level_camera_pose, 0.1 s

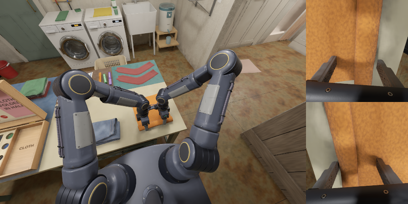R 66 713 345, 4 99 -14, -28 15 95, 75. L -54 714 303, 4 99 -13, 27 -14 -95, 79. Base. Head -16 56. Camera 1555, 0 83 56, 100 0 0
R517678336504599486472515595075 L487678326504599487527486405079 B500500500 E500500

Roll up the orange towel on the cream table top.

R517680336502600492472508596075 L487680325502600492528492404079
